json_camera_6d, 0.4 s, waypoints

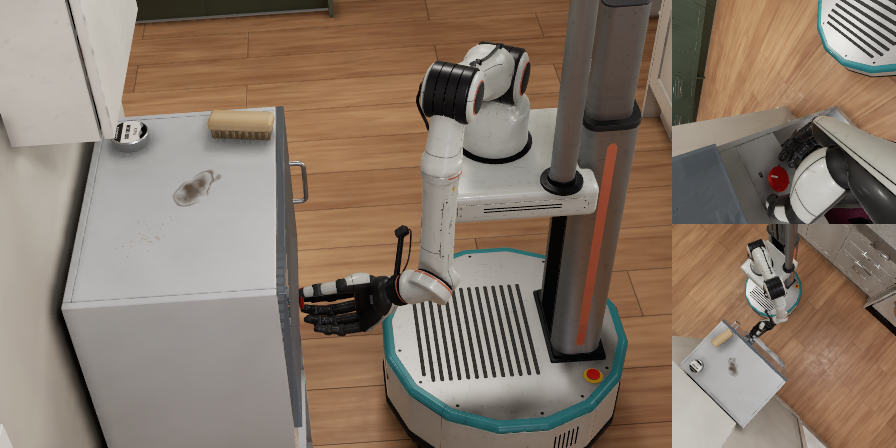R -57 155 2209, -100 8 -1, 2 31 95, 59, tips 21 27 176, 30 107 178, 5 107 178, -18 108 173, -39 111 155. Camera 2332, -5 -73 -68
{"arm": {"position": [-0.057, 0.155, 2.209], "rotation": [-0.078, -0.948, 0.309, 0.020, 0.308, 0.951], "gripper": 0.059, "thumb": [0.021, 0.027, 0.176], "index": [0.030, 0.107, 0.178], "middle": [0.005, 0.107, 0.178], "ring": [-0.018, 0.108, 0.173], "little": [-0.039, 0.111, 0.155]}}

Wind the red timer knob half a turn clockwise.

{"arm": {"position": [-0.009, 0.151, 2.209], "rotation": [-0.078, -0.948, 0.309, 0.019, 0.308, 0.951], "gripper": 0.069, "thumb": [0.021, 0.020, 0.176], "index": [0.030, 0.113, 0.178], "middle": [0.006, 0.113, 0.178], "ring": [-0.018, 0.113, 0.173], "little": [-0.039, 0.116, 0.155]}}
